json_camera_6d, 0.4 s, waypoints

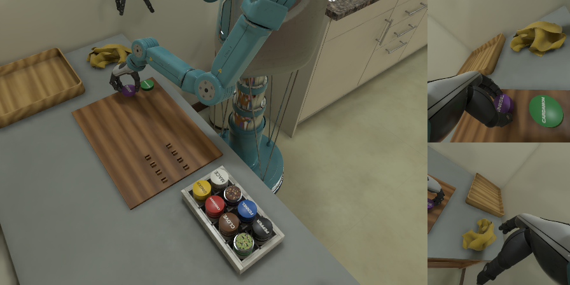R -298 -509 1199, 0 62 79, -99 9 -7, 96, tips 15 -12 123, 21 106 124, 4 106 125. L -320 -205 1166, -1 61 79, 99 13 -9, 44, tips 15 -17 124, 21 -76 125, 4 -77 126. Base. Camera 841, 0 -62 -79
{"right": {"position": [-0.298, -0.509, 1.199], "rotation": [0.117, 0.782, -0.612, -0.993, 0.091, -0.073], "gripper": 0.096, "thumb": [0.015, -0.012, 0.123], "index": [0.021, 0.106, 0.124], "middle": [0.004, 0.106, 0.125]}, "left": {"position": [-0.320, -0.205, 1.166], "rotation": [0.161, -0.779, 0.606, 0.987, 0.130, -0.095], "gripper": 0.044, "thumb": [0.015, -0.017, 0.124], "index": [0.021, -0.076, 0.125], "middle": [0.004, -0.077, 0.126]}, "base": [0.000, 0.000, 0.000]}

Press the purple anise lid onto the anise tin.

{"right": {"position": [-0.298, -0.509, 1.199], "rotation": [0.116, 0.783, -0.611, -0.993, 0.090, -0.073], "gripper": 0.096, "thumb": [0.015, -0.012, 0.123], "index": [0.021, 0.106, 0.124], "middle": [0.004, 0.106, 0.125]}, "left": {"position": [-0.251, -0.168, 1.078], "rotation": [0.160, -0.779, 0.606, 0.987, 0.128, -0.097], "gripper": 0.029, "thumb": [0.017, -0.035, 0.121], "index": [0.020, -0.063, 0.123], "middle": [0.004, -0.069, 0.124]}, "base": [0.000, 0.000, 0.000]}
